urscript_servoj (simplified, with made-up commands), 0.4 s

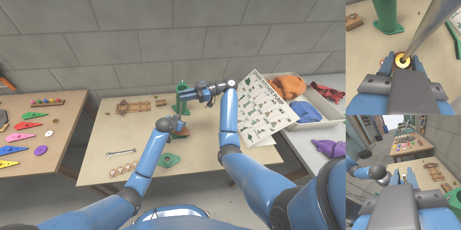R joints 12 32 87 87 -106 -62, 589 -108 327, 0 98 -18, 100 0 0, 22. L joints -31 16 96 5 -67 -7, 589 -106 117, 57 -43 -71, -60 -80 -1, 50. Torso joints 586. Base. Camera 106 -9 786, 63 -7 -78, -11 -99 0
right: servoj([0.2162, 0.5654, 1.5181, 1.5173, -1.8427, -1.0869])
right: rq_move(196)
left: servoj([-0.5340, 0.2808, 1.6703, 0.0848, -1.1680, -0.1186])
left: rq_move(118)
set_torso([0.586])
set_base([0.000, 0.000, 0.0000])

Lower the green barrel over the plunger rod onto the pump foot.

right: servoj([0.2616, 0.5832, 1.4998, 1.5389, -1.8822, -1.0892])
right: rq_move(174)
left: servoj([-0.5270, 0.2234, 1.7892, 0.0880, -1.2291, -0.1199])
set_base([0.000, 0.000, -0.0003])
